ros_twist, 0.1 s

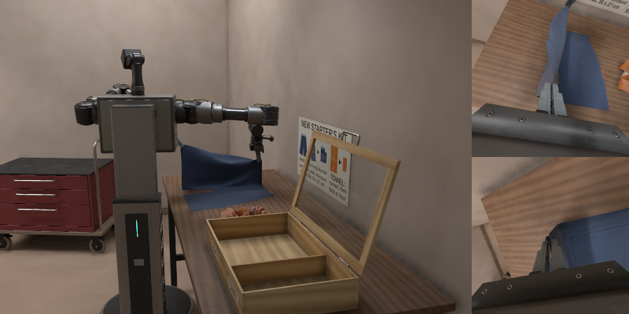R 352 -625 164, 33 -12 -94, -94 -17 -31, 6. L 297 -184 267, 11 -63 -77, -98 -18 0, 3. Base. Camera -2068 -356 717, 97 -5 -22, -6 -100 -1

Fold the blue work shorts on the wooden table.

right_twist: {linear: {x: -0.079, y: -0.018, z: 0.006}, angular: {x: 0.03, y: -0.10, z: -0.02}}
right_gripper: {position: 0.007}
left_twist: {linear: {x: -0.126, y: -0.021, z: 0.008}, angular: {x: -0.11, y: -0.01, z: -0.01}}
left_gripper: {position: 0.002}
cmd_vel: {linear: {x: 0.000, y: 0.000}, angular: {z: 0.00}}
